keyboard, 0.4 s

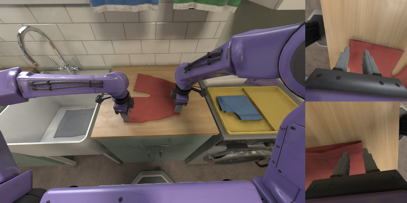R 131 473 336, 0 100 0, -8 0 -100, 36. L -129 473 289, 0 100 0, 6 0 100, 35. Base. Head -2 52. Camera 565, 0 79 62, 100 0 0

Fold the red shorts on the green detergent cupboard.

R> a1 f28 w2 L> f27
